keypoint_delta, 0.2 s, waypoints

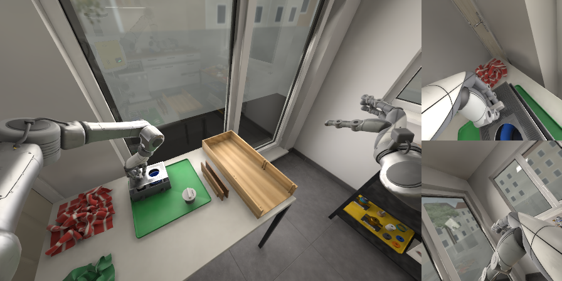R 394 208 385, -29 17 94, 87 -37 34, 104, tips 9 -10 133, 25 112 135, 7 113 135, -11 113 131. L -349 600 463, 1 100 -1, 90 0 44, 9, tips 16 -36 134, 26 -60 136, 7 -61 135, -11 -47 60. Base. Camera 720, 0 64 77, 100 0 0

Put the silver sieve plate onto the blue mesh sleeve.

R500500500500500499500500499 L499515502491500498506500506t502479492i498511496m499509496r500501500 B500500500
